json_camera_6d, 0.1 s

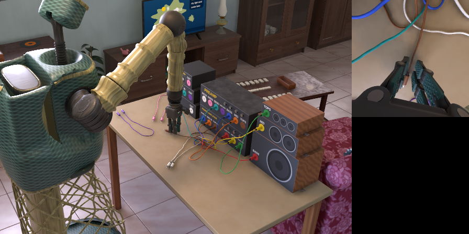R -8 67 2431, -1 86 51, -55 42 -72, 18. Base. Camera 1350, 1 -86 -52
{"arm": {"position": [-0.008, 0.067, 2.431], "rotation": [0.834, 0.289, -0.469, -0.551, 0.424, -0.719], "gripper": 0.018}, "base": [0.000, 0.000, 0.000]}

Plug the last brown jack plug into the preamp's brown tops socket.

{"arm": {"position": [-0.009, 0.077, 2.436], "rotation": [0.831, 0.291, -0.473, -0.556, 0.423, -0.716], "gripper": 0.018}, "base": [0.000, 0.000, 0.000]}
